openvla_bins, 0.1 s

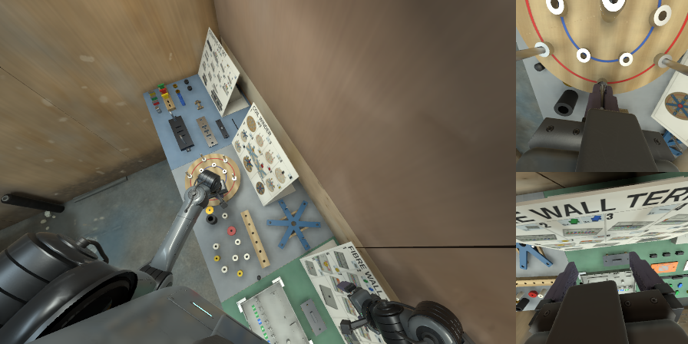R 314 428 627, 0 38 93, 52 79 -32, 94. L -183 112 904, 0 38 93, 93 -34 14, 9. Base. Head 29 68. Camera 969, 0 -38 -93

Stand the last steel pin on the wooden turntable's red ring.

128 128 128 128 128 128 255 128 128 128 128 128 128 76 128 128 128 128 128
